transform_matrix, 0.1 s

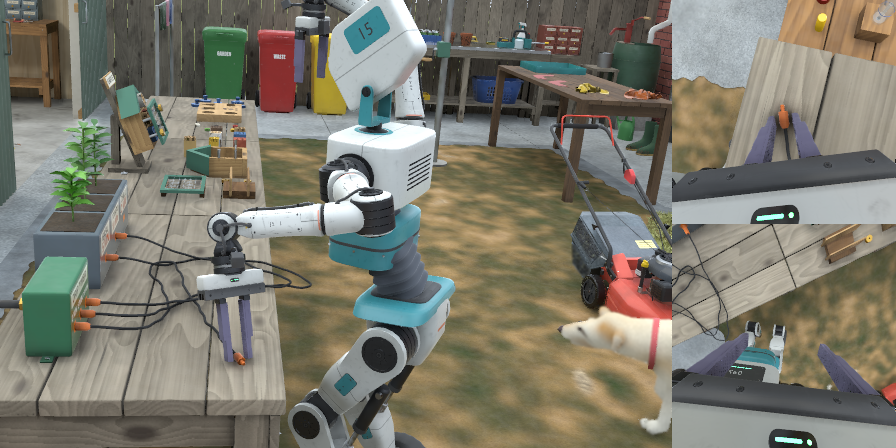R 342 -149 469, 0 0 -100, 0 -100 0, 128. L 57 660 15, -28 20 -94, 58 81 0, 30. Base. Camera -698 1882 775, 39 -86 -31, -90 -43 6
right matrix: 1.000 0.000 0.001 0.342 0.000 -1.000 0.002 -0.149 0.001 -0.002 -1.000 0.469; gripper: 0.128
left matrix: -0.766 0.580 -0.276 0.057 0.546 0.814 0.197 0.660 0.339 0.000 -0.941 0.015; gripper: 0.030
base: 0.000 0.000 0.000

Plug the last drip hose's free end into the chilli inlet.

right matrix: 1.000 0.000 0.001 0.342 0.000 -1.000 0.001 -0.148 0.001 -0.001 -1.000 0.469
left matrix: -0.767 0.580 -0.275 0.057 0.546 0.815 0.194 0.659 0.337 -0.002 -0.942 0.014; gripper: 0.000
